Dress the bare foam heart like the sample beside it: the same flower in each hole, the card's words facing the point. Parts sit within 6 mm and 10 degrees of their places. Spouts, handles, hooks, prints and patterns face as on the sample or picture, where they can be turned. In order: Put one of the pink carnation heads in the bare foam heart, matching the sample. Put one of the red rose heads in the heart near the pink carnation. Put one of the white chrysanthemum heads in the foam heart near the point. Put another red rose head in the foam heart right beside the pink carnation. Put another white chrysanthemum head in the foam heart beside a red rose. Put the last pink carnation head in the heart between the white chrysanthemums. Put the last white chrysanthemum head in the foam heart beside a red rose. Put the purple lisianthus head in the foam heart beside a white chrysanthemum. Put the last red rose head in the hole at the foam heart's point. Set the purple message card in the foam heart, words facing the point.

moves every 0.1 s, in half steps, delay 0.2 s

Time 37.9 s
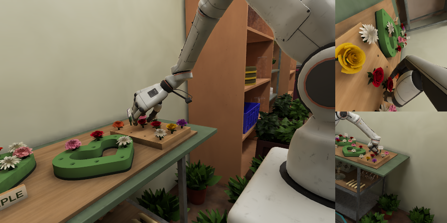C513 R469560466463578550420500441027t521533676i522601677m509562601r486558590l470556581e550444382

R498466496t501511498m500500496r500501496l501501497
R494438488502500502500m500500496r500501496l500501497
R477434461t500511498m500500496r500501496l500501497
R458450433502498502500i501490498m500500496r500501496l500501497
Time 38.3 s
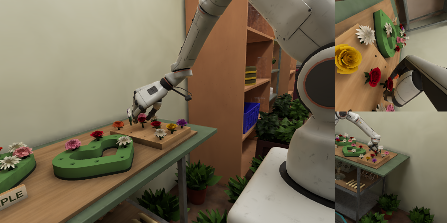C513 R468553466463578551420500441024t522535676i522599677m509562596r486558585l470557577e551441378

R444464419m500500496r499501496l500501497
R442470415500498502500
R442476415500498502500t501510498i501490498m500501497r499502498l500501498
R444476415
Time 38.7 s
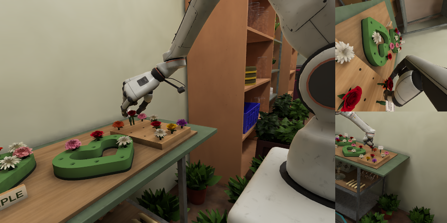C513 R457545450461577551420500440023t521536676i522598677m509562591r486559581l469559573e550434367

R442476415502498502500
R442476415502498504500
R444478415
R446476415500500504500
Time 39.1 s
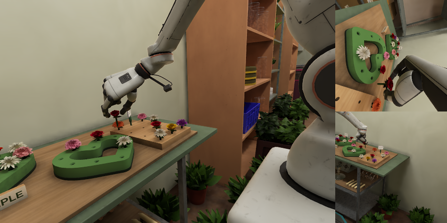C513 R444540431460576552420500440022t522537676i522598677m509563589r485560580l469560572e548429356

R444474415500498504500
R446476417500498504500
R444476417502496504500
R446480417502496504500
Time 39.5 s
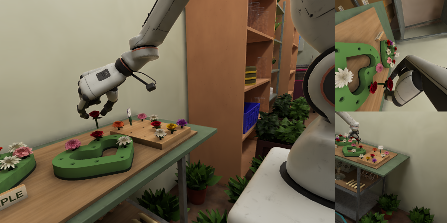C513 R431535412459575552420499440022t522537676i522597677m509563589r485560580l469560572e548427348

R444490417500496504500
R446504421498494502500
R454532433496496498500
R467558451494498494500
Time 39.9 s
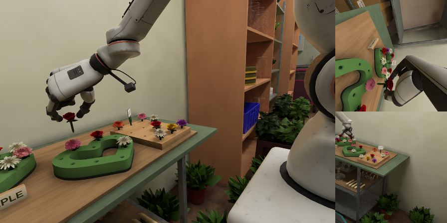C513 R418533394457574552422498437022t522537676i522597677m509563589r485560580l469560572e545426343

R483562476494500492500
R494550492496500494500
R502526500498500498500
R504508500498500500500
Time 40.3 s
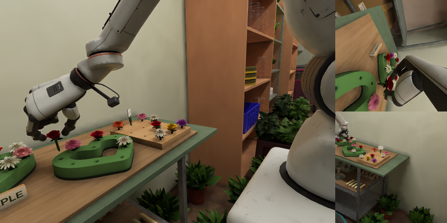C513 R413546387462578549422501438022t522537676i522597677m509563589r485560580l469560572e536430344

hold
hold
R502498502
Rt499509498i501490498m500501500r500501499
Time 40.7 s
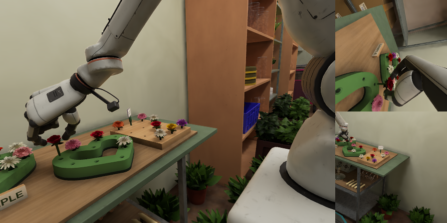C513 R413547387462579549422500438022t522537676i522597677m509563589r485560580l469560572e535431344

hold
hold
hold
hold
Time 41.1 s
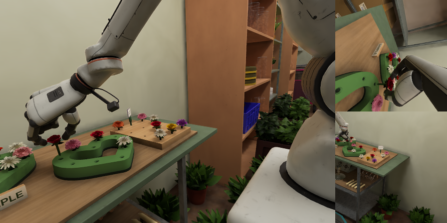C513 R413547387462579549422500438022t520537676i522597677m509564589r486561579l469560572e535431345

R504498500
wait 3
R506504502498500504500
R508510506496500506500
R506516506496500506500t501510499
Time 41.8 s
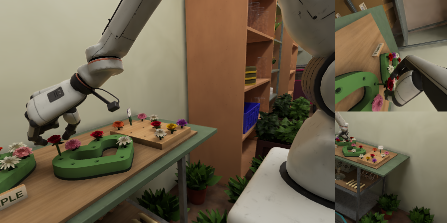C513 R413548387461578548422499438022t520537676i522597677m509564589r486561579l469560572e535431345

R504520502
R504524498
R502524498
R502526500
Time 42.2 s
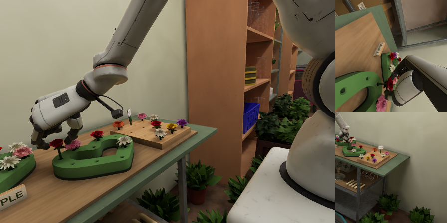C513 R414553388459578547422496438022t521538676i521597677m509564589r486561579l469560572e533432347

R504528500
R504524500
R504518500
R502508500
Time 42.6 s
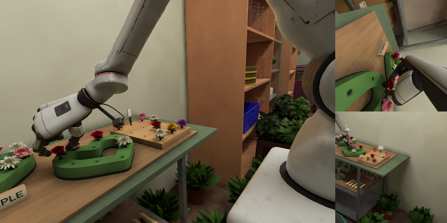C513 R414558388459578547422496438021t520538676i521597677m509564589r486561579l469560572e530435348

R504506500
Rt504510498
hold
Rt503507498i501492499
R502504500t501502500i501497500
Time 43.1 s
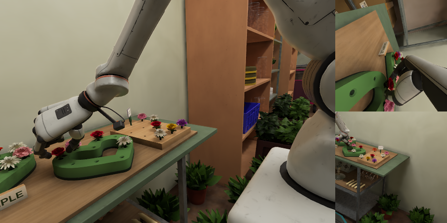C513 R414559388459578547422496438021t519538676i521597677m509564589r486561579l469560572e530435349

R502502500t500499500i500501500
R502500500t500498501i500501500
Rt500498500i500502500
Rt500498500i500502500
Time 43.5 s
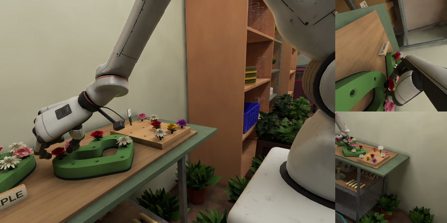C513 R414559388459578547422496438023t519536676i521598677m509564589r486561579l469560572e530435349

Rt501493500i500506500m500499503r500499502l500499502
Rt502493500i500507500m500499508
Ri500505500m500497510r500497508l501497507
Ri500501501m500499510r500498506l501498504
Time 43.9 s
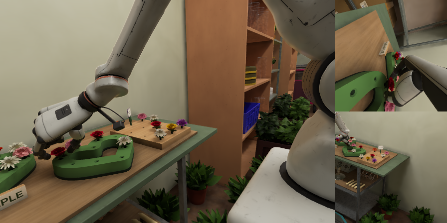C513 R414559388459578547422496438030t519531677i521603677m509563591r486560581l469559573e530435349

R504492500m499500508l501498507
R508464506r500500503l501499506
R516436516m500500503r500500503
R533436545r500500503
